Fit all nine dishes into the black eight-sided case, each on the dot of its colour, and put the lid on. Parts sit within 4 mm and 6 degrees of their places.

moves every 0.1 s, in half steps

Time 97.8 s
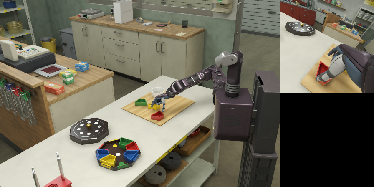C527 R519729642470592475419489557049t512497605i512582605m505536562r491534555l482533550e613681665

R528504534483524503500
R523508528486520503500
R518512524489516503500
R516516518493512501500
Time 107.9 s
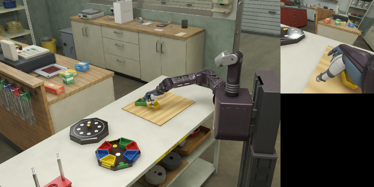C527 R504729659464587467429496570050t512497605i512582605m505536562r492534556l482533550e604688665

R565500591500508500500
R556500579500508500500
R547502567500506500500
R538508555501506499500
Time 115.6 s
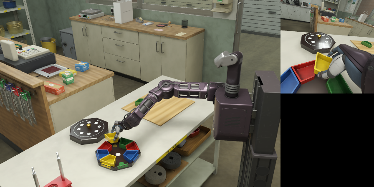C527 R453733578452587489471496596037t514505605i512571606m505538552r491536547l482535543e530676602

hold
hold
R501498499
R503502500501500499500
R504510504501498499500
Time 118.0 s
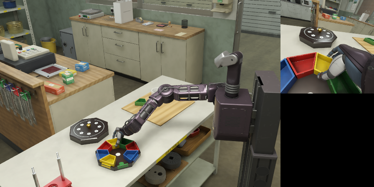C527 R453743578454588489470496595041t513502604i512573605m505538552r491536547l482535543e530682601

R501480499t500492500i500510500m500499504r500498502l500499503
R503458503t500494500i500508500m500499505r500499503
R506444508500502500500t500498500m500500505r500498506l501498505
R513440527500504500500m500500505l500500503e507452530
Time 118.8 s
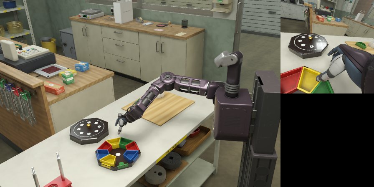C527 R459729593453588491476497597050t513497605i512582605m505537562r492534554l482534548e534667613

R544498603497514500500l500500501e535480575
R545498608497516500500e541484575
R545500608500516500500
R544498606500514500500
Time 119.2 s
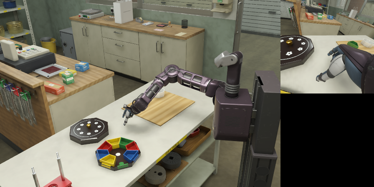C527 R467729615452588494486499599050t513497605i512582605m505536562r492534555l481534549e542664629

R544498606499514499500
R545498608499514499500
R545498608499516499500
R544498606499516501500
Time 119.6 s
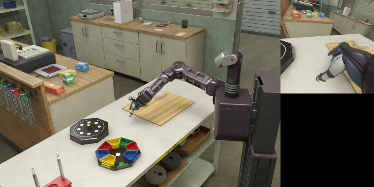C527 R476729637452588498496500600050t513497605i512582605m505536562r492534555l481534549e553665643

R542498608499516501500e558502550
R544498606499514501500e556498543
R544498606500514500500e557506540
R545498605499514499500e557524540
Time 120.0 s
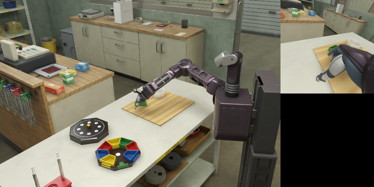C527 R485729660452588502506501600050t513497605i512582605m505536562r492534555l481534549e565666652

R544498606497514500500
R544500606499516501500
R542502605500516500500
R538506589500512500500
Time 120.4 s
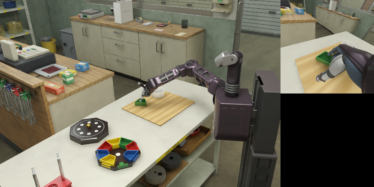C527 R494729682452588505517503598050t513497605i512582605m505536562r492534555l481534549e576670658

R532510575500510500500e528528514
R523512551500508503500
R514512534501506501500
R506506514
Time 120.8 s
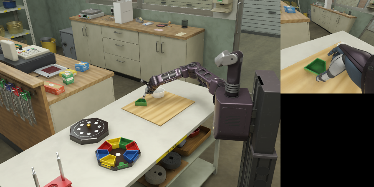C527 R499732694452587507522504597050t513497605i512582605m505536562r492534555l481534549e580674660

R503502503
R501498499500500500500
hold
R500498497
R494510497
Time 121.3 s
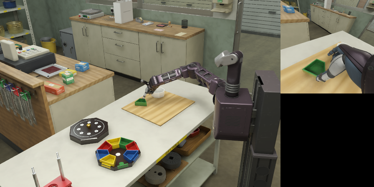C527 R499732696452587508523504597050t513497605i512582605m505536562r492534555l481534549e580674660

R486528497
R479538499
R479538501
R482532501
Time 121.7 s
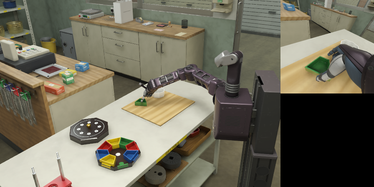C527 R495739696452588508523504597050t513497605i512582605m505536562r492534555l481534549e574678658

R489524500
R493514499
hold
hold
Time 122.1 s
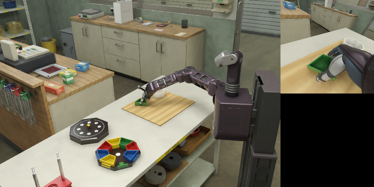C527 R493743696452588508523504597050t513497605i512582605m505536562r492534555l481534549e571680657

hold
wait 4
Rt500512500i501489500l501499501
hold
Rt500511500i500490500
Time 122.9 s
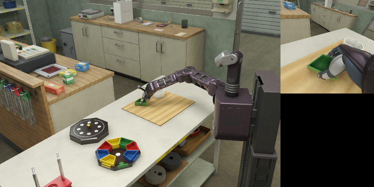C527 R493743696452587508523504597038t513505605i513574605m505536562r492534555l482533550e571680657

Rt500501500i500499500
Rt500507500i500492500m500500498r500500498l500500498
Rt501514500i501485500m500500497
R501490499t501516500i501484500r500500497l501500498
R501478499t501519498i501481498m500500497l501500498
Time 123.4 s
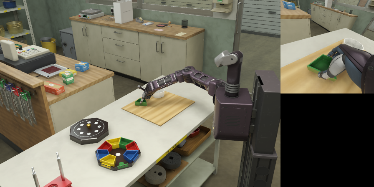C527 R493742696452588508523504597036t513506605i513573606m505537559r492534553l482533548e571680657

R501458496r500500498
R501438493m500500497r500500498l500500498e513468504
R500434483500498500500r500500498l500500498
R497442469500496500500
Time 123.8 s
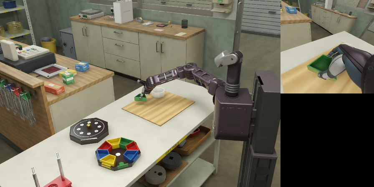C527 R493731694452587508522504597036t512506605i512572605m505537556r492534551l482533546e574674658

R493460448500494500500m500500498r500500498l500501498
R487478425500494500500
R483492404500492500500
R480496390500490500500m500501498r500501498l500501499e480486489
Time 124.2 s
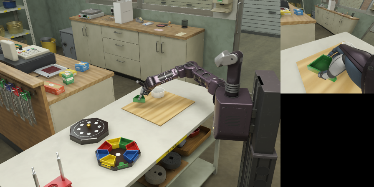C527 R491727681452587506518503598036t512506605i512572605m505537555r492533549l482534544e574672658

R480498387500488500500
R480498384500488500500
R480498384497488500500
R480498384497490500500e455490472
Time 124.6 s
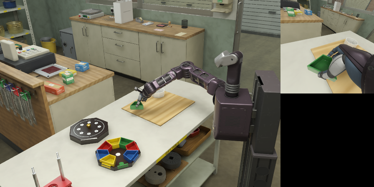C527 R486727657451587501510504599036t512506605i512572605m505538553r492534548l482535543e567670654

R480498384500490500500e448476462
R482498383500488500500r500501499l500501499e444462452
R482498383500488500500e444464446
R482498385500488500500e444468441
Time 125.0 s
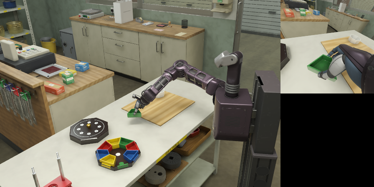C527 R482727631451587497501504600036t512506605i512572605m505538553r492535547l482535543e556664645

R480498384500488500500e442474433
R480496384499488499500e445470425
R480498384499490499500e449472421
R480496384500490500500e451476414
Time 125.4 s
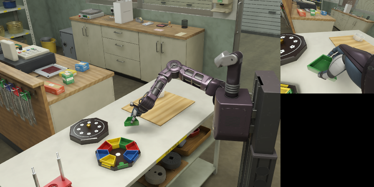C527 R477727607452587493493504600036t512506605i512572605m505538553r492535547l482536542e544658630

R482498383500488500500e456480411
R482498383500488500500e462492414
R482498385500488500500e466504418
R480496384499488501500e469514421
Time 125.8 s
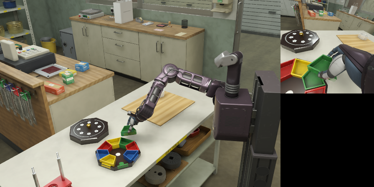C527 R474727586453588490486504599036t512506605i512572605m505538553r492535547l482536542e536656612

R482498383499488501500e473514417
R482498385500488500500e479514414
R480498384500488500500e482526417
R482500383500490500500
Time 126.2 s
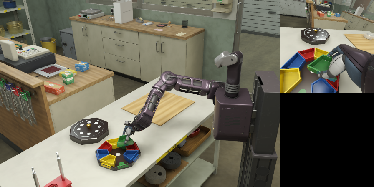C527 R469727562454588486478504597036t512506605i512572605m505538553r492535547l482536542e531660594

R482506394499490501500
R485512408499490501500
R490518431499492501500
R496520453
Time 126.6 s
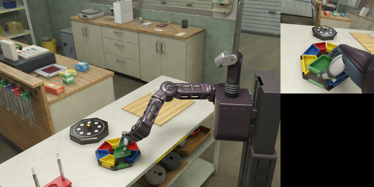C527 R466730542455588483472504596036t512506605i512572605m505538553r492535547l482536542e530667579

R499514473501498501500
R500506489501498501500
hold
hold
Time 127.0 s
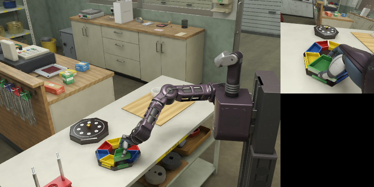C527 R465731540455587483471504596036t512506605i512572605m505538553r492535547l482536542e530670575

hold
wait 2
R501500501
Rt500519498i502482499r499501500
hold
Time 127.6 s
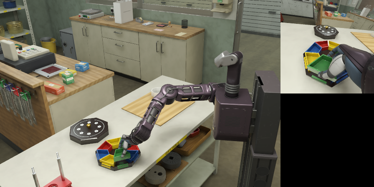C527 R465732540455587483471504596036t512506605i512572605m505538553r492535547l482536542e530670576

hold
R503510497499500501500e497516503
R501522496500500503500e497528500
R500526497500500503500
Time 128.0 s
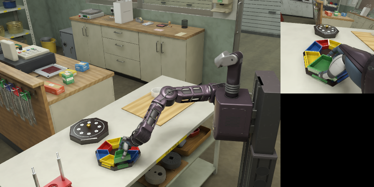C527 R465735540454587483471503596036t511507605i513573606m505538553r491536547l481536542e530673576

R501520499
R500514503
R500512506
R500512506t502518498
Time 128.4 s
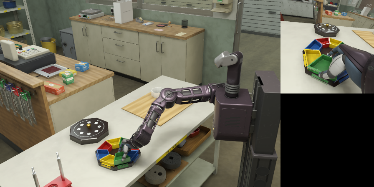C527 R465738540453587483471504596036t511507605i513573606m505538553r491536547l481536542e530676576

R501512504e499518510
R503516500
R503520497
R503518494
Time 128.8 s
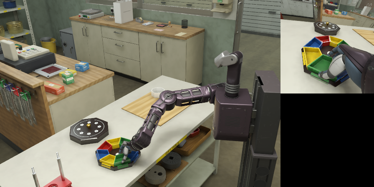C527 R465741541453587482471504596036t512507605i513573606m505538553r491536547l481536542e529680576

R503512497
hold
R503502500
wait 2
Rt502514499i501486499
R501498499t500505500i500495500
R501496499t500499500i500501500
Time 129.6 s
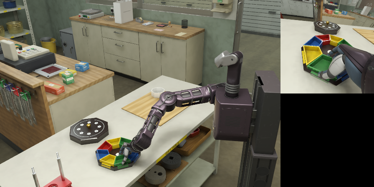C527 R465743540453587482471504596037t513506605i513573606m505538553r491536547l481536542e530681576

R501494499t500497500i500503500
R500490500t500495500i500505500
R501480501t500491500i500508500m500499504r500499504l500499503
R504460504t500493500i499505500m500499506r500499503l501498504
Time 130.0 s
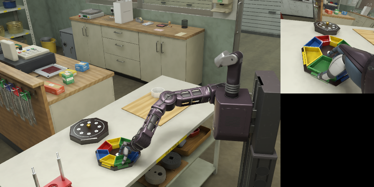C527 R465742540453587483471504596043t512502605i513578606m505538553r491536547l481536543e529680576

R504442510499500499500m500499506r500498506l501498505e500444514
R510440527497498494500m500500505r500500503l500499503e500432531
R515446547499498490500t500501500m500500504r500500503l500500502
R521456572497498486500l500500501
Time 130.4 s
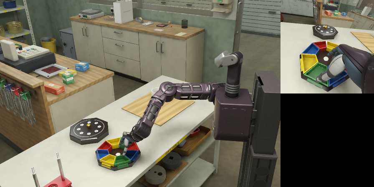C527 R466731544455588481470505595050t512496605i512581606m505536560r491534553l482533548e529668583

R525466588494496483500r500500502l500500501e511448593
R530480600493494482500e521440595
R534488608494494480500l501500501e527452598
R535494612494494480500r500499501l501500501e531468602
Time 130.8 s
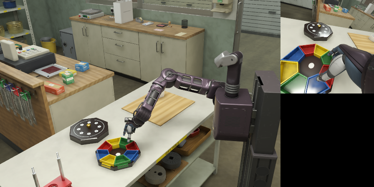C527 R472726563467591477468512594049t512497605i512581606m505536562r491535554l481533549e533657603

R534498610493496482500e537476596
R531498610494496483500e542482593
R532498612494494483500e548492593
R532498609496494484500e551498588
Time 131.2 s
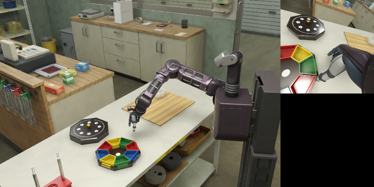C527 R479725586479594472467521592049t512497605i512581606m505536562r491534555l482533550e542654623

R534500610496494487500e555502584
R534500610496494487500
R534500610497492489500
R534498610499492490500
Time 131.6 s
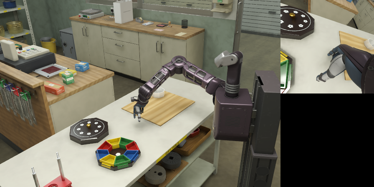C527 R487725612491594467464528589049t512497605i512581606m505536562r491534555l482533550e554655640

R534498608500494492500e558510555
R535498609501494493500e561508550
R534498608503494494500
R534498608504494496500e559528545
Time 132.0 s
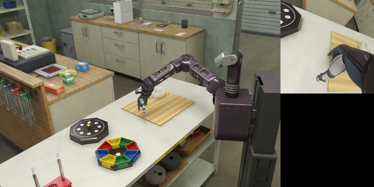C527 R493725632497594466462530588049t512497605i512581606m505536562r491534555l482533550e566658651

R535498609504494496500
R537500610506494497500
R534498608507494499500
R534498608508494500500
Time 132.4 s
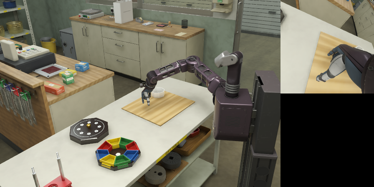C527 R501725658501595470458528587049t512497605i512581606m505536562r491534555l482533550e577663658

R534498608511494500500
R535498609513492501500
R535498606513494501500
R535498609514494503500
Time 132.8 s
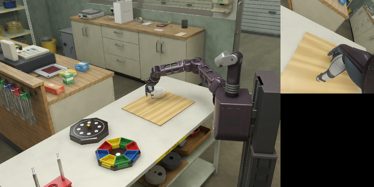C527 R508725681501597477454521586049t512497605i512581606m505536562r491534555l482533550e585667662

R535498606516494501500
R535498606517494503500
R535500606517494503500
R537500608520496503500
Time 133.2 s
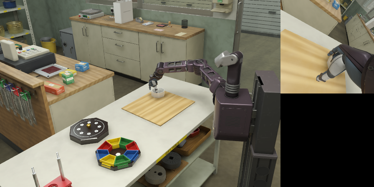C527 R515725704501599487450512586049t512497605i512581606m505536562r491534555l482533550e589671663

R534502605520496503500
R528506591517496503500
R523510574514496503500
R517512551510498501500
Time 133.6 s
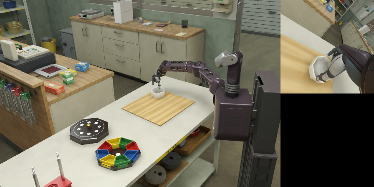C527 R521727724499600498447501585049t512497605i512581606m505536562r491534555l482533550e587674663

R511512531508500500500
R506508514
R503502503
hold
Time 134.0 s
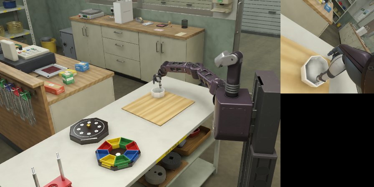C527 R523729729499600502447498585049t512497605i512581606m505536562r491534555l482533550e584676662

hold
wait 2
R500498494
R499498493
hold
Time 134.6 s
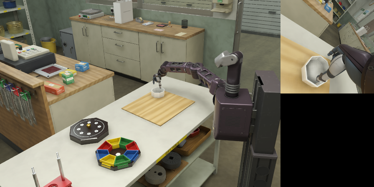C527 R522729728499600502447498585049t512497605i512581606m505536562r491534555l482533550e584676662

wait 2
Rt500499500i501502499m500500501
Rt500492498i501510496m499503510r500499504l500499501
Rt500482494i503518492m498523530r499508525l500500515
Rt500476488i504524487m498555532r497539541l497516534
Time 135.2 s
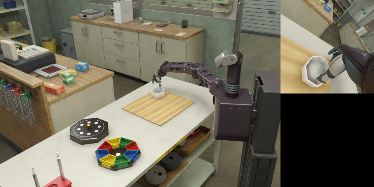C527 R522729728499600502447498585063t512490603i513590602m504540575r491533563l482532553e584676662

Rt498479487i504517490m499568517r498567531l494552533
Rt499488490i503512492m500550501r499568508l490570507
Rt501495494l494554489
Rm500510495l499524485
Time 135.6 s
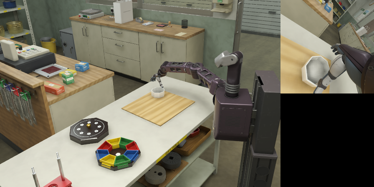C527 R522729728499600502447498585081t511470591i517608592m503604594r489600594l474590584e584676662

Ri500501499m500505497r500507496l501507492
R504508496t500504504i500494504m500498503r500497503l502500500
R508528492m500496504
R508542492t500504504m500495504
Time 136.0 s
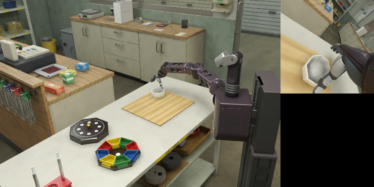C527 R523731728499600502447498585081t513472592i518606593m503607594r489607592l475602574e585677662

R504544493t500501501m500500499
R501538496t500505503i500497502m500499500
R501528496t500501500i500500501
R501516496t500504502i500497502m500497502
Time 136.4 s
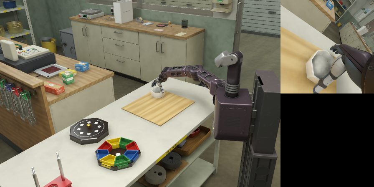C527 R523740727499600502447498585081t513475595i518603595m503605595r489605593l475601575e585680662

Rt500499499i500501499m500500501
Rt500499500
Rm500501500
hold
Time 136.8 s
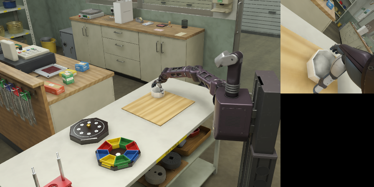C527 R523741727499600502447498585081t513475594i518604595m503605596r489605593l475601575e584681662

Rt500502502i500495504m500494505r500494504l501495505
Rt500510506i500489507m500488508r500488508l501490509
Rt500512507i500488508m500487508r500488508l501489509
Ri500488506m500486505r500488506l500490508
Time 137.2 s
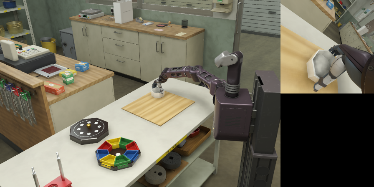C527 R523741727499600502447498585081t513480598i518597600m503597602r489597598l476594581e584681662

Ri500489505m500494503r500494502l500493504
Rt500501501i500498501m500499500r500499500
Rt500502500i500497501
Rt500509502i500494501m500498499r500497501l500502499
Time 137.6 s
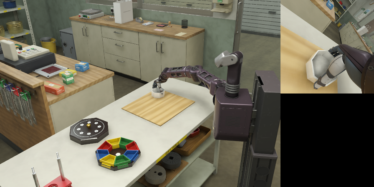C527 R523740727499600502447498585081t513483601i518592603m503591604r489591601l477583588e585681662

Rt500512503i500493502m500496501r500499500
R500486497t500512503i500491503m500491502l500501499
R500470497t499514503i500488504r500499501l500498501
R503448494500498500500t498513503r500498501
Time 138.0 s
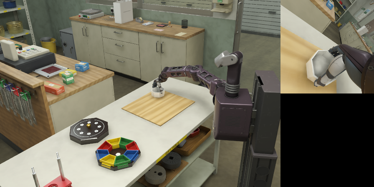C527 R523738728499600502447498585081t514487602i518592603m503591605r489591601l477583588e585680662

R504432487500496500500m500491501
R507432473501492501500r500496501e540464509
R511446458501486501500
R518468434500478500500
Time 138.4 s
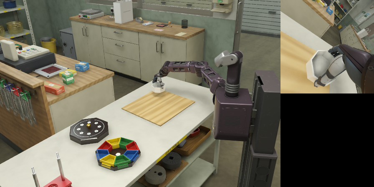C527 R524726723499600502443497582081t513486601i518591603m503590605r489590602l477582589e594673664

R526486415499472499500
R528494398500464500500
R530496388499460501500t497513503r501496501
R530498383497460500500
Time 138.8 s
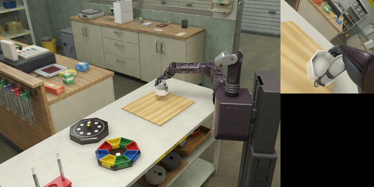C527 R530725704498600502425497566081t513486601i518591603m503590605r489590602l477582589e612678665

R531500384499460499500
R531498384499460499500
R531498384499460499500i499490503r500496501e554532486
R530500383499458499500
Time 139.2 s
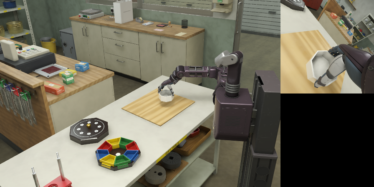C527 R536725680498600502410497543081t512485601i518591604m503590605r490590602l477582589e625684663

R528500387497460500500
R526500398499464499500
R521500414499470499500
R519504428499474499500e517514492
